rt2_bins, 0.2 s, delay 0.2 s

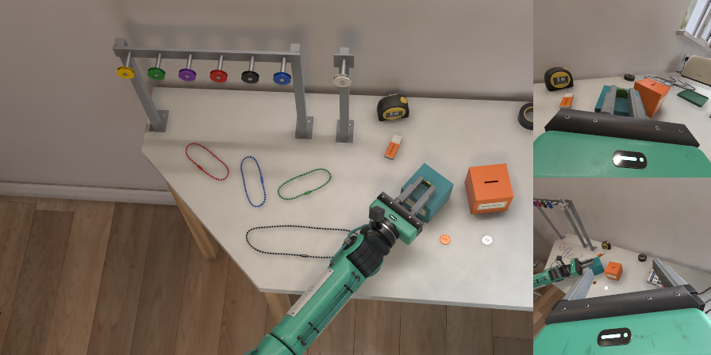R 571 -243 361, 78 49 -40, 55 -83 6, 110. L 708 90 93, 79 -61 1, -61 -79 1, 22. Camera 6 217 1672, 40 12 -91, 10 -99 -9

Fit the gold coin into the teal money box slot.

0 128 128 128 128 128 128 0 128 128 128 128 128 128 177
